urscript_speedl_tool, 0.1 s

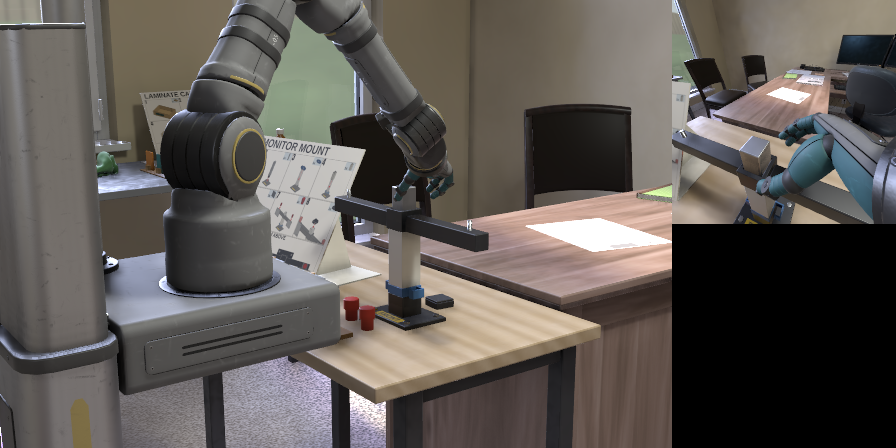R 130 285 1513, -38 73 57, 83 0 56, 59, tips 13 3 105, 20 75 105, 5 75 105. Base. Camera 514, 0 22 98, 100 2 0

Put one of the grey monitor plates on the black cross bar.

speedl(in_tool([0.052, -0.022, -0.115, -0.42, -0.54, 0.21]), a=5)
rq_move(87)
set_thumb([0.000, 0.046, 0.000])
set_index([0.000, -0.053, -0.001])
set_middle([-0.007, -0.061, -0.006])
set_base([0.000, 0.000, 0.00])
